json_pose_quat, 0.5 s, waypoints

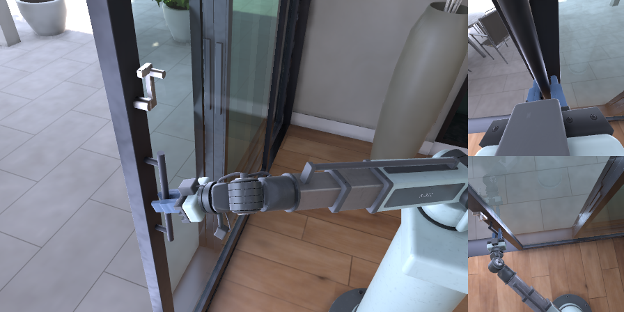R 759 438 1052, 91 2 -42, 3 -100 0, 20. Camera 428 920 1657, 24 -73 -63, -94 -34 4
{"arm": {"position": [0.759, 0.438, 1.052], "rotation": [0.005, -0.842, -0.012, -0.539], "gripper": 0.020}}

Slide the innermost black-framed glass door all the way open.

{"arm": {"position": [0.759, 0.234, 1.052], "rotation": [0.000, -0.843, -0.001, -0.538], "gripper": 0.000}}
